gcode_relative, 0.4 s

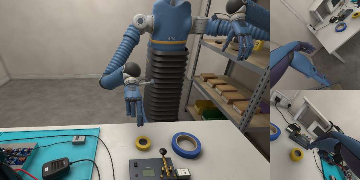R 871 -335 93, 46 2 -89, 89 -8 45, 0, tips 35 52 142, 23 55 142, 6 25 73, -7 18 72. L 613 160 295, 0 0 -100, -100 0 0, 116, tips 15 27 139, 23 -111 142, 6 -111 142, -10 -112 137. Camera 1331 -383 502, -87 7 -49, 7 100 2

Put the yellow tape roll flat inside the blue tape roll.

T1 G91 G1 X18.7 Y12.8 Z-33.4 A-2.5 B1.0 C0.1 S0.0
T1 M100 (middle) 0.0 2.7 -2.7
T1 M100 (ring) 0.0 1.9 -3.0
T2 G91 G1 X-0.1 Y0.5 Z-0.1
